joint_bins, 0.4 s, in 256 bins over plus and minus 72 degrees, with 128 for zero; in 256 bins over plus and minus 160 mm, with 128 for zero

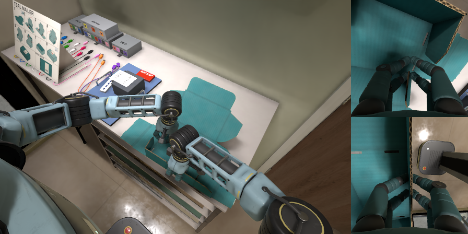R joints 81 20 -105 97 -97 74 74, 400 -24 909, -7 -1 -100, -99 -8 7, 0, tips 19 -6 129, 19 6 129, -19 7 129, -19 -6 129. L joints 51 21 -62 84 -130 102 164, 484 111 911, -4 11 -99, -38 92 11, 0, tips 19 8 131, 19 -5 131, -19 -7 131, -19 8 131. Torso joints 784. Base. Camera 177 -160 1591, 49 36 -80, 62 -78 3

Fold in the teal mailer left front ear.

128 128 128 128 128 128 128 0 128 128 128 128 128 128 128 128 128 128 128 128 121 132 128 137 122 120 137 0 128 128 128 128 128 128 128 128 128 128 128 128 128 128 128 128
